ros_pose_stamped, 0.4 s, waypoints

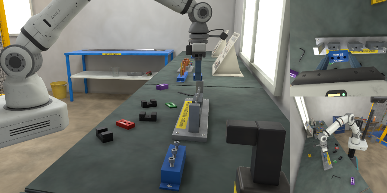R 568 -376 140, -1 0 -100, -78 -62 1, 60. Base. Camera -192 -951 323, 63 73 -27, 75 -66 -2
pose: {position: {x: 0.5676, y: -0.3762, z: 0.1402}, orientation: {x: 0.900, y: -0.436, z: -0.005, w: 0.005}}
gripper: {position: 0.0596}
base: {forward: 0.0000, left: 0.0000, turn_left: 0.000}

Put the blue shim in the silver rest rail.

pose: {position: {x: 0.5874, y: -0.3719, z: 0.1157}, orientation: {x: 0.886, y: -0.464, z: -0.003, w: 0.002}}
gripper: {position: 0.0491}
base: {forward: -0.0001, left: 0.0000, turn_left: 0.000}
